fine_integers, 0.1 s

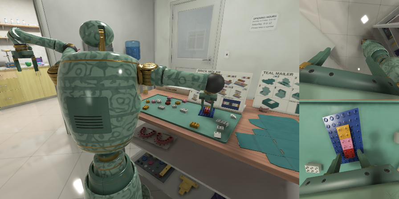R 284 -624 44, 0 -1 -100, -41 -91 1, 48. L 252 580 335, 0 0 -100, 0 -100 0, 110. Base. Camera -642 -295 453, 94 7 -34, 7 -100 -2
28363,-62359,4385,30619,-6652,31,4802,25174,57966,33519,-31408,11,26,11000,0,0,0

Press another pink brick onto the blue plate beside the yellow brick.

29402,-60547,5781,30480,-7270,27,4802,25143,58009,33490,-31415,9,28,11000,-10,-2,0
